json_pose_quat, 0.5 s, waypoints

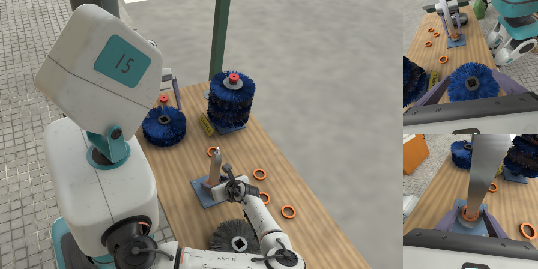R 414 44 53, 0 71 -71, 100 0 0, 72. L 363 395 128, -6 -71 -71, -100 9 0, 128. Base. Camera 15 -522 1078, 34 58 -74, 89 -45 6
{"right": {"position": [0.414, 0.044, 0.053], "rotation": [0.272, -0.653, -0.653, -0.270], "gripper": 0.072}, "left": {"position": [0.363, 0.395, 0.128], "rotation": [0.283, 0.624, -0.681, 0.259], "gripper": 0.128}, "base": [0.000, 0.000, 0.000]}

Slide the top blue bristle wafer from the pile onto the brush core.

{"right": {"position": [0.409, -0.035, 0.088]}, "left": {"position": [0.364, 0.396, 0.100], "rotation": [0.282, 0.624, -0.682, 0.259], "gripper": 0.092}}
